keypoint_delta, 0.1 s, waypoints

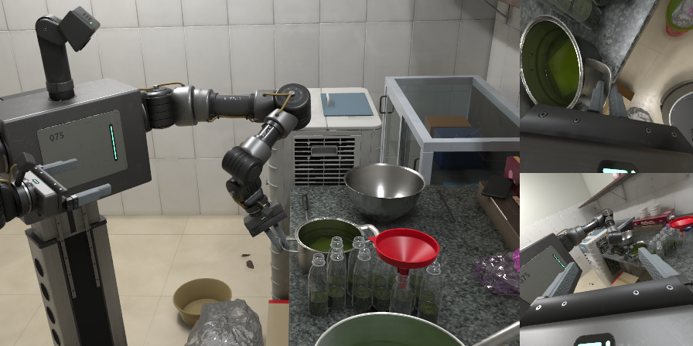R -360 453 983, 68 7 73, 72 18 -68, 110. L 37 818 1282, 49 87 -11, -87 46 -18, 11. Camera 1728, -1 42 91, 100 3 0

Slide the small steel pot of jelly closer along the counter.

R499500501 L496499498506497502488507498
